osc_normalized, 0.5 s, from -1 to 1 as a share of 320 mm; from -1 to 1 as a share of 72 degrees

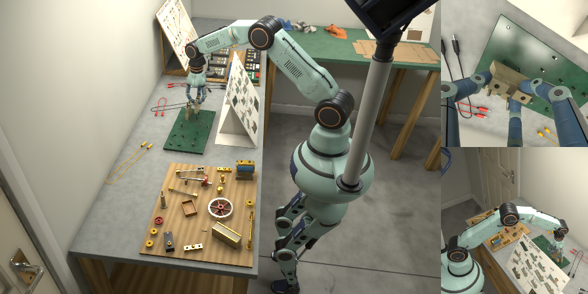R 554 -259 980, 0 2 -100, 3 100 2, 34, tips 0 -43 146, 14 9 146, -13 9 146. Base. Camera 298 1094 1853, 8 -76 -65, -99 -12 3

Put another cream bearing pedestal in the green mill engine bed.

[-0.002, 0.000, -0.039, 0.000, 0.000, 0.000, 0.73, 0.000, 0.000, 0.000, 0.000, 0.000, 0.000, 0.000, 0.000, 0.000, 0.000, 0.000, 0.000]
